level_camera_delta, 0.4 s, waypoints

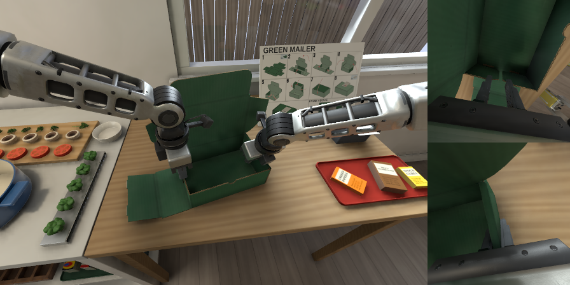R 127 452 365, -12 93 35, 94 -1 33, 9. L -89 390 279, -1 100 5, 35 5 -94, 29. Base. Head -7 46. Camera 473, 0 72 70, 100 0 0

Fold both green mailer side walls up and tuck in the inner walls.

R498506500501499501498 L495489496499495499471 B500500500
